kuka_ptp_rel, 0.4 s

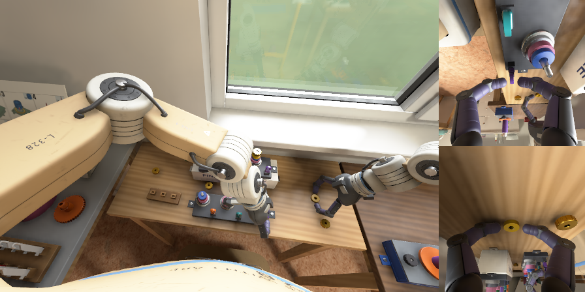R joints 83 55 -116 99 -40 6 -43, 359 -282 1, 4 41 -91, -100 10 0, 35, tips 0 -26 130, 0 25 131. L joints 84 -11 -110 93 -48 -14 8, 263 -114 45, 0 -42 -91, 100 -1 0, 17, tips 0 17 131, 0 -16 131. Torso joints 462. Base. Camera 99 7 584, 61 8 -79, 12 -99 0

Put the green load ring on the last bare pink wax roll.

R: PTP_REL {A1 0.09, A2 0.00, A3 0.02, A4 0.10, A5 -0.09, A6 -0.04, A7 0.09}
R: GRIP(35.2)
L: PTP_REL {A1 6.76, A2 9.20, A3 4.21, A4 14.00, A5 -4.31, A6 -0.34, A7 8.78}
L: GRIP(35.0)
L: SET_thumb({thumb_x 0.0, thumb_y 2.6, thumb_z 0.0})
L: SET_index({index_x 0.0, index_y -2.7, index_z 0.0})
